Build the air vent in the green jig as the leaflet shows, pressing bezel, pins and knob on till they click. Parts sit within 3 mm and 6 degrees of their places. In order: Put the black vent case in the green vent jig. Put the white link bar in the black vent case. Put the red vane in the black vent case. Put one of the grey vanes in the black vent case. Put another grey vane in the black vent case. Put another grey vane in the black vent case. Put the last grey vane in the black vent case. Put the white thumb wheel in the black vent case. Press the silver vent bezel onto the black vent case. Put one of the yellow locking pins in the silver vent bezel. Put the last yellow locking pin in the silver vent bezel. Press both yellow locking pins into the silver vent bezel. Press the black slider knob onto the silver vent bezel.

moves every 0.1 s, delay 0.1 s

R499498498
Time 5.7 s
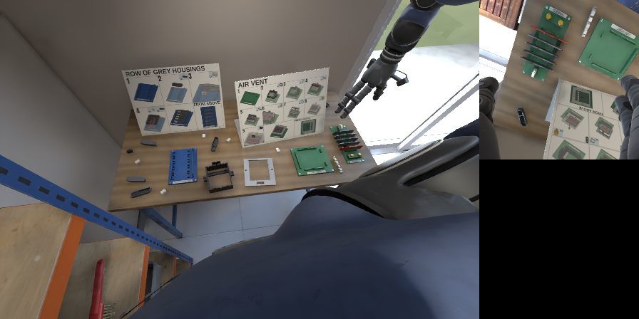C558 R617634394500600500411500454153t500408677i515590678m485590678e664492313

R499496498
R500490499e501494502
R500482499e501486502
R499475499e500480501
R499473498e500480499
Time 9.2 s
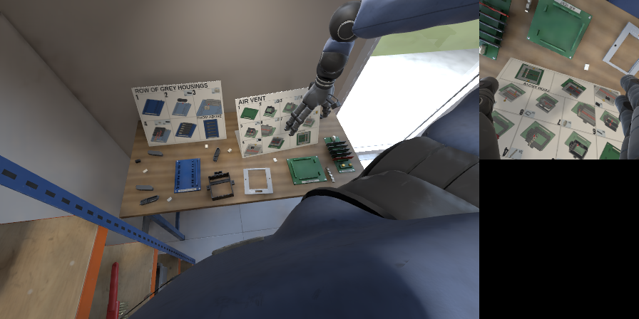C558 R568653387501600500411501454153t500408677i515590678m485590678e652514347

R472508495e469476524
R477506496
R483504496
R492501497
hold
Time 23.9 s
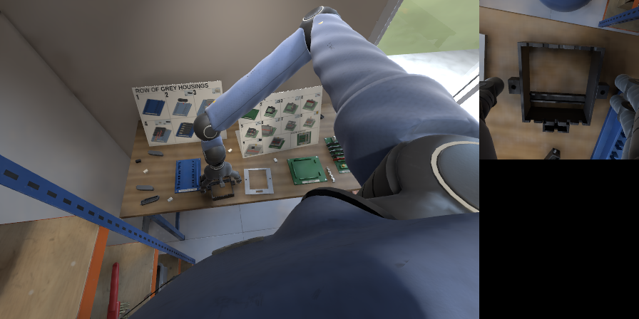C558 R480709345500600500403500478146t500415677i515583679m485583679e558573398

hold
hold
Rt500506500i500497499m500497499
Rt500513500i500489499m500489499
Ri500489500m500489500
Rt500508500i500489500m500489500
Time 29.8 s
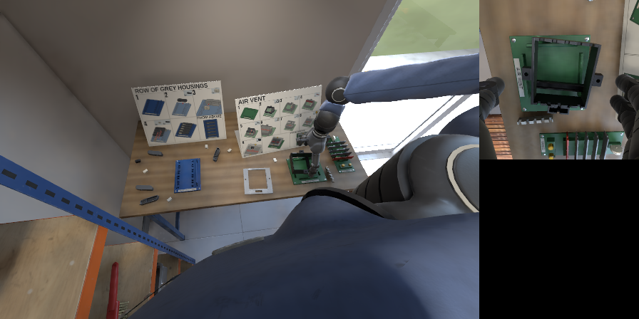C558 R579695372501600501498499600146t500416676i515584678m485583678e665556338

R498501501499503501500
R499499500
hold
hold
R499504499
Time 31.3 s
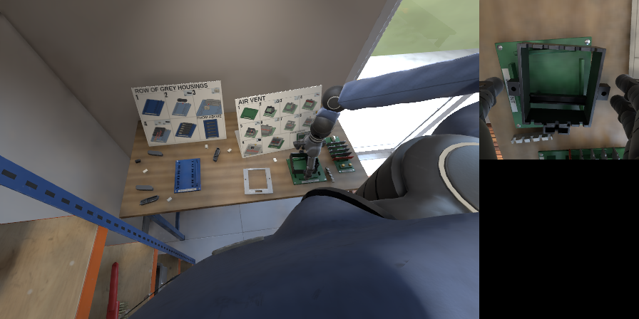C558 R578704373500600501500499600146t500415676i515584678m485583678e663558341

Rt500513500i500488500m500487500
Ri500489500m500488500
Rt500507500i500491500m500495500
Rt500494500i500501500m500499500
Rt500500502i500497501m500495501
Rt500508503i500493502m500490502
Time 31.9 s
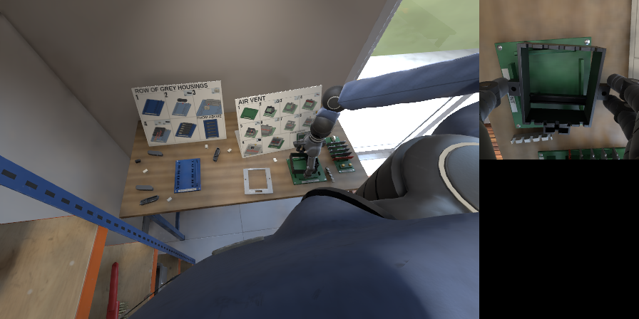C558 R578704373500600501500499600128t500423677i515573678m485573678e663558341

Rt500517502i500485501m500484501
hold
Rt500516501i500487500
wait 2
Ri500487501
R499494499
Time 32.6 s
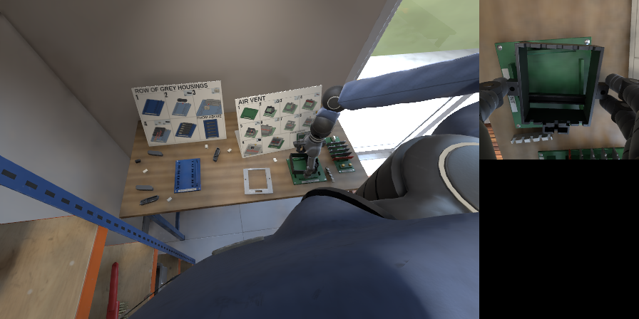C558 R578704373500600501500499600122t500424677i515570678m485568678e663558341

R499487499
R500478498
R501471497501499499500
R502473494502496498500
R503483489502493497500
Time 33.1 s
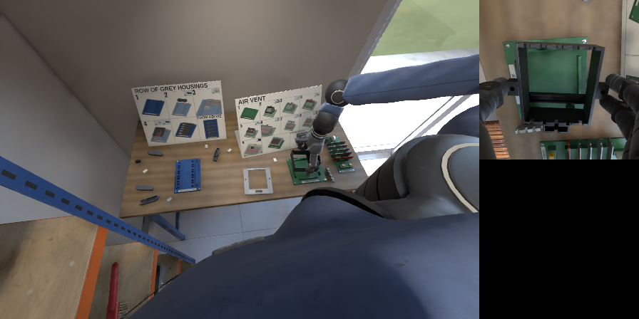C558 R579693372501600502498498600122t500424677i515570678m485568678e667556335

R503492488503492497500
R503497490503493497500
R502499493502496498500
hold
R500498498
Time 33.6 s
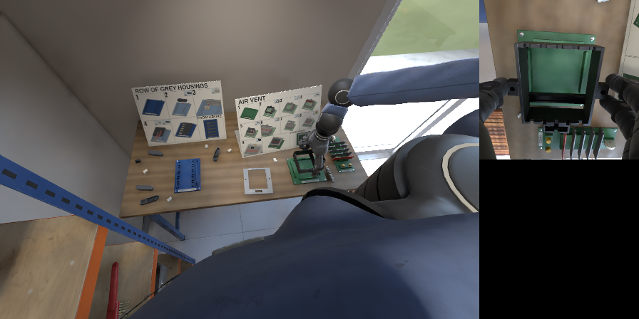C558 R580692368504600507488494599122t500424677i515570678m485568678e668556334

hold
hold
R500505499499500499500
R502512500
R503519502500501498500
R504522502500502498500
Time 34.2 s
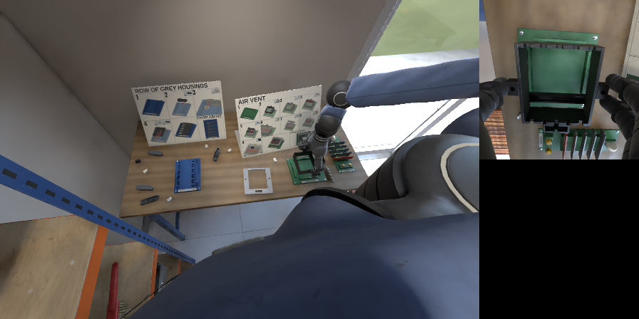C558 R581696369505600505488495599122t500424677i515570678m485568678e666557337

R502518500
R500511498
R498504497
R498501495
R498502496
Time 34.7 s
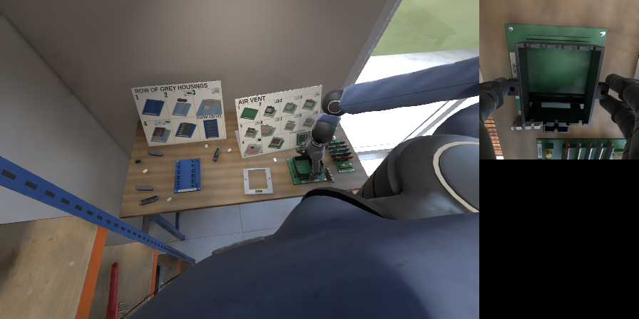C558 R582704369507600505490496599122t500424677i515570678m485568678e663558340

R499503498
R500503500498500502500
R501504501496500503500
R501504501496500503500
R500503501497500503500
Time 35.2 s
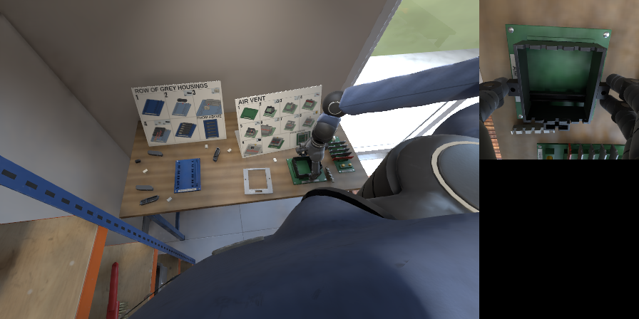C558 R582706369503600501489500599122t500425677i515571678m485568678e664558340

R499502500
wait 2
Rt500511502i500489502m500491501
Rt500504501i500496501m500497501
Rt500499500i500501500m500501500
Rt500498500i500502500m500502500
Rt500497500i500503500m500503500
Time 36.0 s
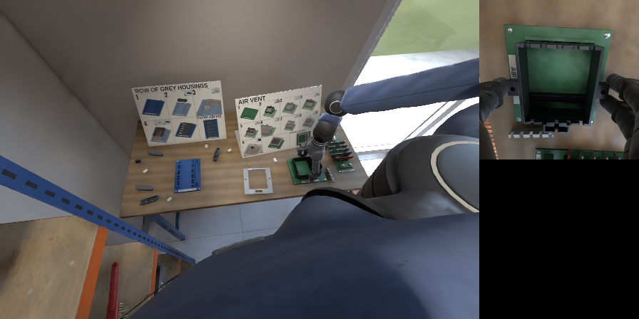C558 R582707369502600500489501599127t500422677i515573678m485569678e664558340

Rt500496500i500504500m500505500
Rt500492500i500509500m500513500
Rt500496500m500511500
Ri500505500m500507500
hold
R500498499t500501500
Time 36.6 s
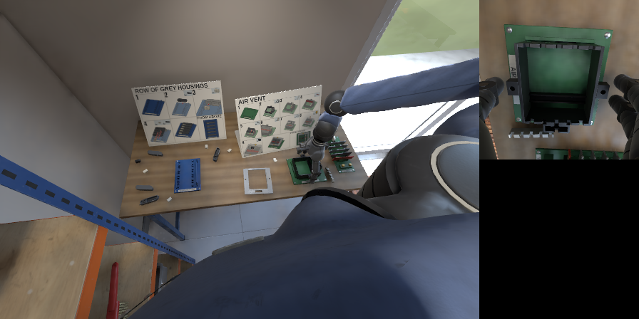C558 R582707369502600499489501599143t500416677i515582678m485582678e664558340

R500492499
R499484498t500506500i500496500m500496500
R499476498t500512500i500488500m500488500
R500473498500499500500i500488500
R503481498500495500500t500508500i500488500m500489500
